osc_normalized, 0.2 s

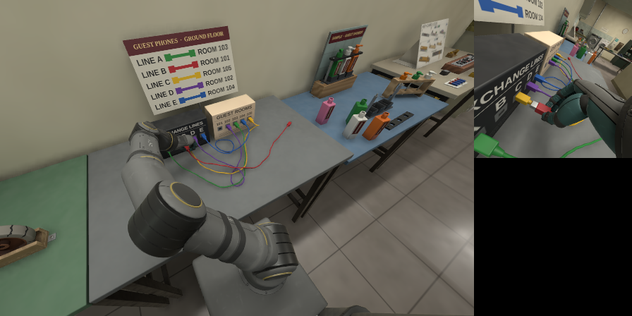R 526 53 83, 36 -4 -93, -8 -100 1, 9, tips 13 28 105, 17 50 106, 4 49 105. Base. Camera 7 121 579, 57 -33 -75, -49 -87 0

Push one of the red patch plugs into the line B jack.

[0.114, 0.050, -0.048, 0.000, 0.000, 0.000, 1.00, 0.000, 0.000, 0.000, 0.000, 0.000, 0.000, 0.000, 0.000, 0.000, 0.000, 0.000, 0.000]
